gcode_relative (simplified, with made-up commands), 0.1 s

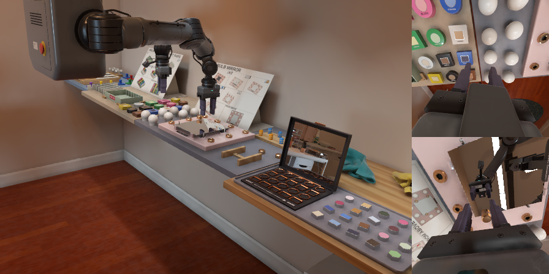R 608 -36 90, 1 0 -100, -100 8 -1, 42. L 550 270 141, 0 0 -100, -30 -96 0, 42. Base. Camera -419 -1295 543, 59 73 -33, 79 -62 5

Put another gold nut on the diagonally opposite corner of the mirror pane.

T1 G91 G1 X0.9 Y-21.8 Z-0.1 A0.0 B0.1 C4.1 S41.5
